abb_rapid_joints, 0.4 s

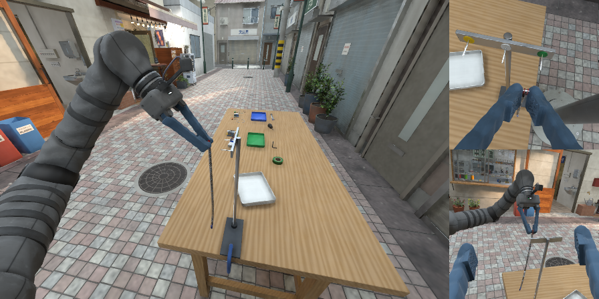R joints 45 56 29 132 -77 89 -35, 285 -223 551, 31 95 -7, 92 -28 29, 124. L joints 79 42 -35 107 -110 123 -59, 450 125 394, 1 -65 -76, -100 -2 0, 6. Camera 108 15 599, 84 14 -53, 17 -99 0
T_ROB_R: MoveAbsJ [45.0,55.5,28.8,132.3,-76.9,89.0,-35.3], vmax, fine, tool0;
T_ROB_R: g_MoveTo 124.0;
T_ROB_L: MoveAbsJ [79.0,42.0,-35.3,107.5,-110.0,123.4,-59.2], vmax, fine, tool0;
T_ROB_L: g_MoveTo 5.8;

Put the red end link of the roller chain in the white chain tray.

T_ROB_L: MoveAbsJ [83.4,37.8,-40.3,94.0,-115.8,121.6,-62.8], vmax, fine, tool0;
T_ROB_L: g_MoveTo 0.3;
